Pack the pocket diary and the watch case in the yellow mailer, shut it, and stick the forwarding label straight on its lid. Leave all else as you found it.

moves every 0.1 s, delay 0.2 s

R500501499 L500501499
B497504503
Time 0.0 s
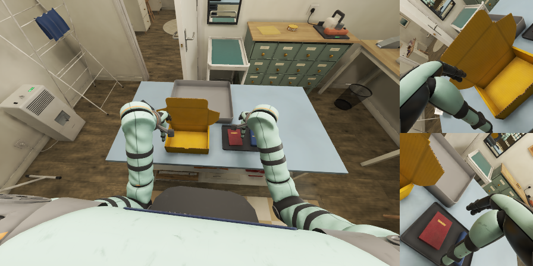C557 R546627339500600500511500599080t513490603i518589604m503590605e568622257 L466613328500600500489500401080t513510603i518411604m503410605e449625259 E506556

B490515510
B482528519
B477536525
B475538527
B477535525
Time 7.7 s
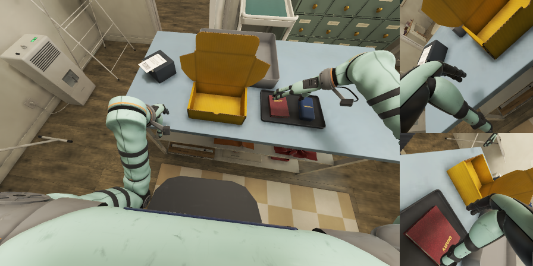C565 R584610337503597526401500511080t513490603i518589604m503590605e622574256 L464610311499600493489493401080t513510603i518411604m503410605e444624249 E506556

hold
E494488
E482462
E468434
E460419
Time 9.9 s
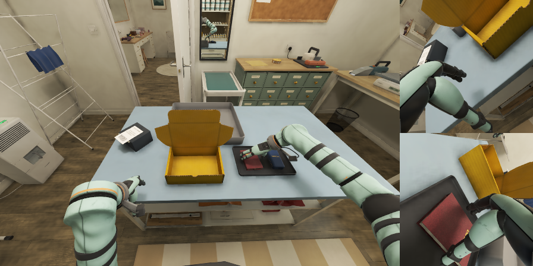C543 R563632350498597525400500492080t513490603i518589604m503590605e611589275 L449618298501600493508493401080t513510603i518411604m503410605e441631233 E495534

hold
hold
Rt500502501i500498501m500497500
Rt500508501i500492501m500492500
Rt500506501i500494501m500499500
Rt500518503i500488502m500493500
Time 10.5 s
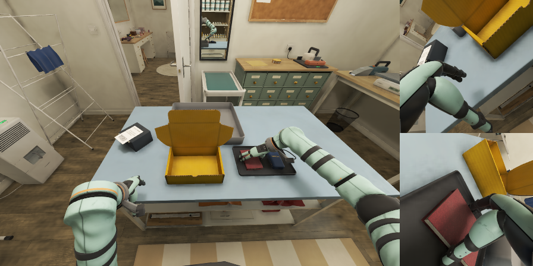C543 R563635351498597525400500492080t513490603i518589604m503589605e609590275 L449618298501600493508493401080t513510603i518411604m503410605e441631233 E495534

Rt501533500i500478502m500487500
Rt502543495i499470500m500483499
Ri499470500
Ri499470500
hold
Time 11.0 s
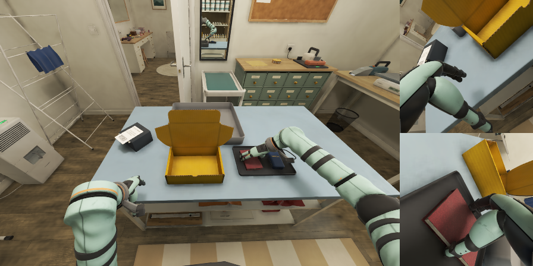C543 R563635351498597525400500492070t513500605i517583605m503583605e609590275 L449618298501600493508493401080t513510603i518411604m503410605e441631233 E495534

hold
R499487500
R498472499
R490468493500501500500
R482469488500502500500
R473472483500502500500
R465476479500503500500
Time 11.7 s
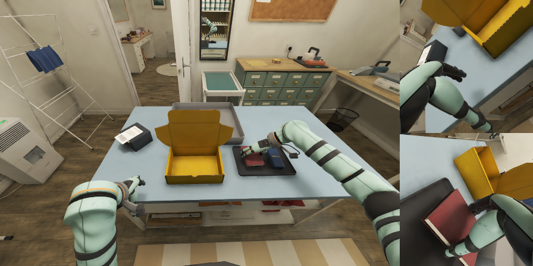C543 R561626349498597525400500493070t513500605i517583605m503583605e612586275 L449618298501600493508493401080t513510603i518411604m503410605e441631233 E495534

R460482481
R457487486500501501500
R453494492
R450498497
R450500498500500500500
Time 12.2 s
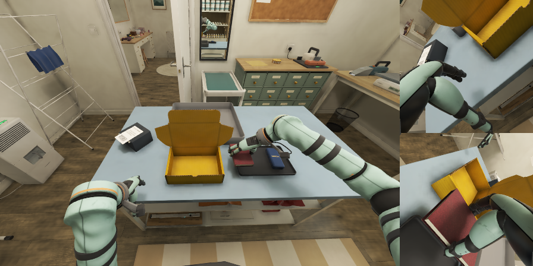C543 R542614341500597526400501497070t513500605i517583605m503583605e612582278 L449618298501600493508493401080t513510603i518411604m503410605e441631233 E495534

R450501498
R450501498
R450500498e463506521
R450500499
R450501499
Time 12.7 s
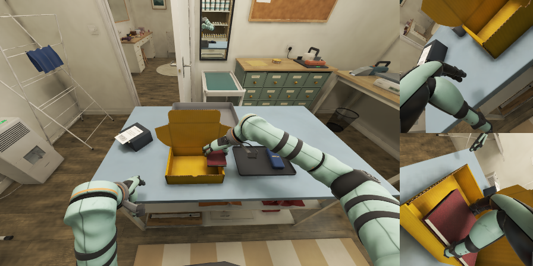C543 R515613340500597525400501497070t513500605i517583605m503583605e596585291 L449618298501600493508493401080t513510603i518411604m503410605e441631233 E495534

R450501498
R453501498
R472500499
R491500499
hold
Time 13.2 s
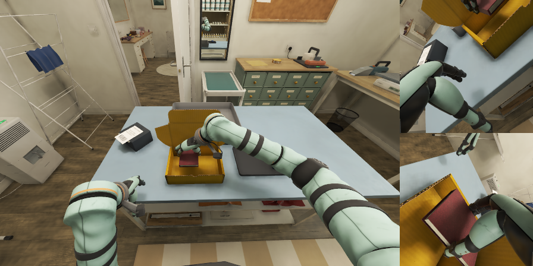C543 R488614340500597525400501497070t513500605i517583605m503583605e574586300 L450618298501600493508493401080t513510603i518411604m503410605e442631233 E495534

hold
hold
hold
hold
R501501500
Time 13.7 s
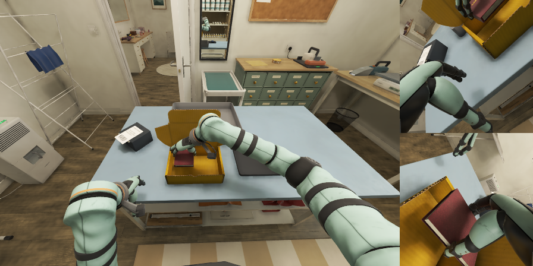C543 R485613340500597526400500497070t513500605i517583605m503583605e572586300 L449618298501600493508493401080t513510603i518411604m503410605e441631233 E495534

hold
hold
hold
R501516499t501540495i500470500m501484500
R501532499
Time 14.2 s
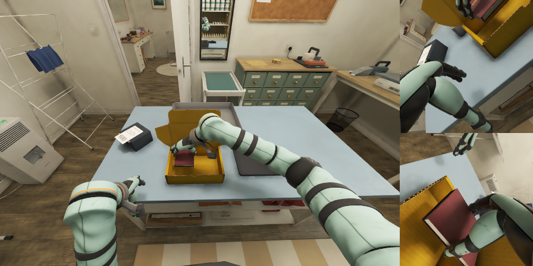C543 R486614340500597526400500497070t513500605i517583605m503583605e573586300 L450618298501600493508493401080t513510603i518411604m503410605e441631233 E495534

R500537499
R500535498
R500527499
R500518499
R500513499
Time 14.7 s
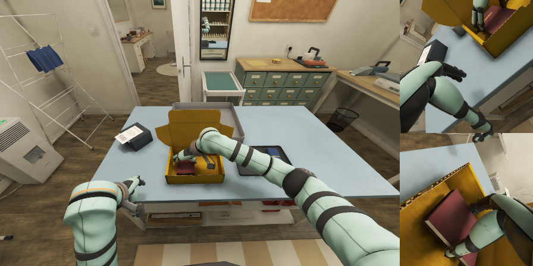C543 R486630340500597525400500497070t512500605i518583605m504583606e572594296 L450618298501600493508493401080t513510603i518411604m503410605e441631233 E495534

R500510499t501530498i499478501m499488500
R500506499t500510501i500493501m500496500
Rt500499500i500501500m500501500
R500502499i500502500
R500502499t500500501i500502500m500502500
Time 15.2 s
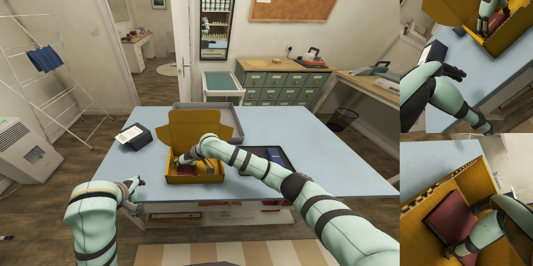C543 R486635340499597526400500497072t512498605i518583605m504583605e571597294 L450618298501600493508493401080t513510603i518411604m503410605e441631233 E495534

Rt500499500i500502500m500503500
Ri501502500
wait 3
Rt501501500
hold
hold
R500479499i500499500
R501457499t500502500
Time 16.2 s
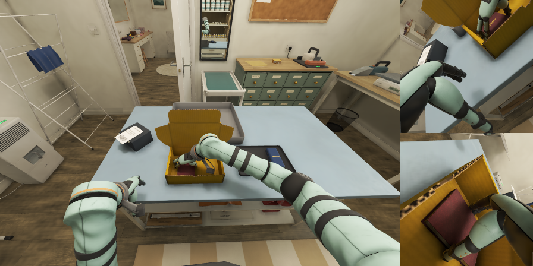C543 R486635340499597526400500497079t512496605i518588605m504587605e571597294 L450618298501600493508493401080t513510603i518411604m503410605e441631233 E495534

R502451499t500499500e504476513
R506456499t500497500
R521470499
R537484499i499499501m500499500
R548494499t500499500
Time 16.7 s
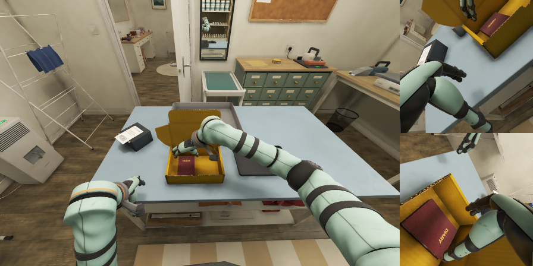C543 R488614340499597526400500497080t512494605i518587605m504587605e574588299 L450618298501600493508493401080t513510603i518411604m503410605e441631233 E495534

R553500499m500498500
R555501499i500499500
R555501498t500501500i500498500
R555502498t500506501i500497501m500499500e536494477
R554502499t500502500i500499500e532494476
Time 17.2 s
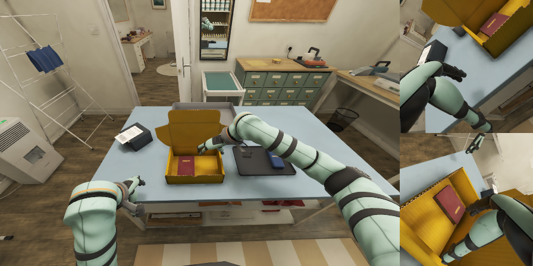C543 R516611340499597526400500497079t512493604i517585605m504585605e595584292 L449618298501600493508493401080t513510603i518411604m503410605e441631233 E495534

R554503501
R554504502
R553506504
R553508506500501500500
R553509507500502499500
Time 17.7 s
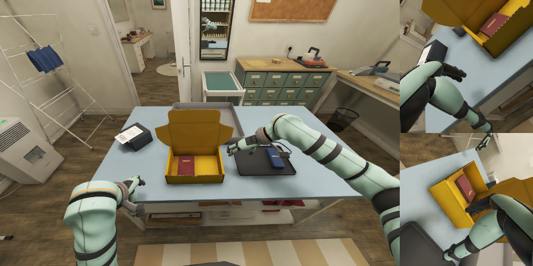C543 R546612340499597526400500497075t512496604i517583605m504585605e613581277 L449618298501600493508493401080t513510603i518411604m503410605e441631233 E495534

R553509507500502499500
R552509508
R551509508500501499500
R551509507500502499500
R548508507
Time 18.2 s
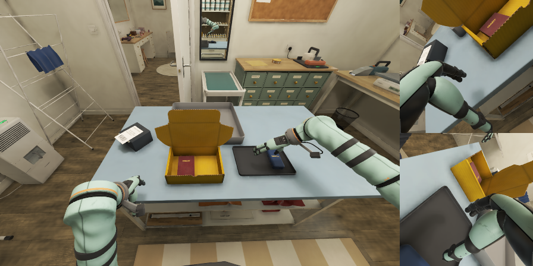C543 R576617345499597526400499499076t512495604i517583605m504585605e621578268 L449618298501600493508493401080t513510603i518411604m503410605e441631233 E495534

R529506504500501499500
R509502501
hold
hold
hold
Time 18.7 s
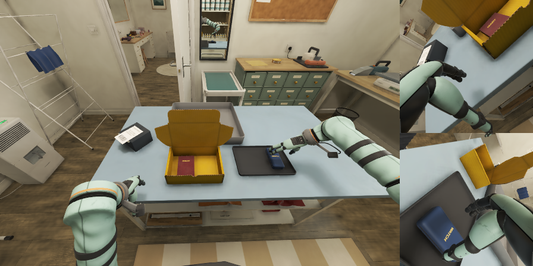C543 R592619347500597526400500501076t512495604i517583605m504585605e621578266 L449618298501600493508493401080t513510603i518411604m503410605e441631233 E495534

hold
R500515503
R500528507
R499527507
R499521505
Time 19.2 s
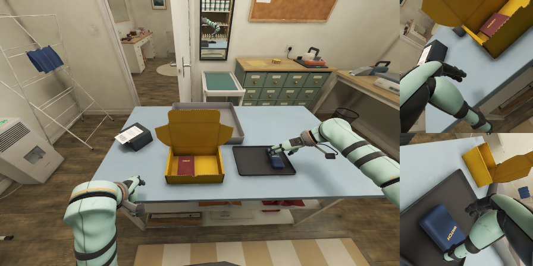C543 R592624348500597525400500501076t512495604i517583605m504585605e621579267 L449618298501600493508493401080t513510603i518411604m503410605e441631233 E495534

R499517503
R499514503
R499509501
hold
hold
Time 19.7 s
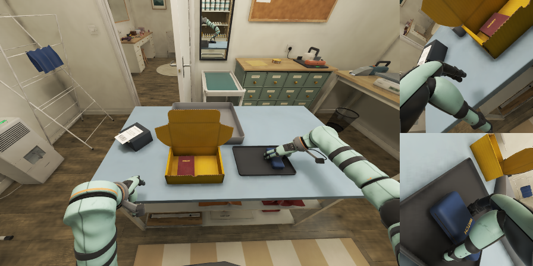C543 R592634351500597526400500501076t512495604i517583605m504585605e616585271 L449618298501600493508493401080t513510603i518411604m503410605e441631233 E495534

R499500499t500503500i500498500m500498500
Rt500509500i500492500m500492500
R499500499500499500500t500512500i500489500m500488500
Rt500511500i500489500m500488500
R499500499500500500500t500501500i500499500m500496500
Rt501511500i500494500m500497500
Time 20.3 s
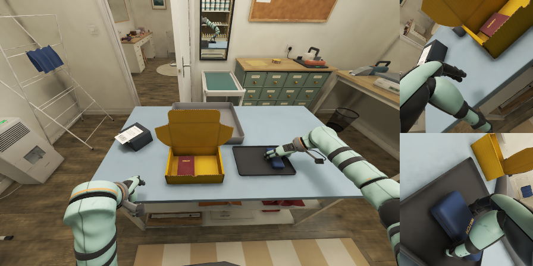C543 R592634351500597526400500501060t512503605i517576606m504577605e615586271 L449618298501600493508493401080t513510603i518411604m503410605e441631233 E495534

Rt502526496i500484498m500492499
Rt503539489i500474495m500487497
Rt503538487i499473494m500486497
Rt503538487i499472494m500485497
Rt503534489i499476495m500486497
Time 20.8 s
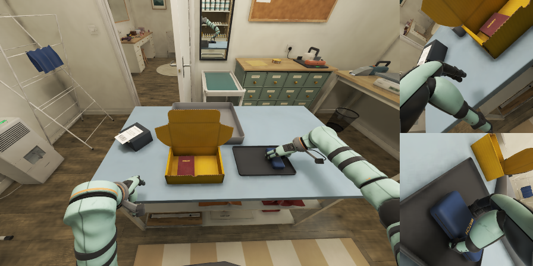C543 R592634351500597525400500501046t513512605i518570605m504570605e615586271 L449618298501600493508493401080t513510603i518411604m503410605e441631233 E495534

Rt502528493i500480497m500489498
Rt501520496i500485498m500492499
Rt501515498i500489499m500494499
Rt500511498i500491499m500495499
Rt500508499i500493500m500496500
R499499499t500510499
Rt501516498i500490499m500495499
Rt501524495i500484497m500492498
R499500499t502530493i500480497m500490498
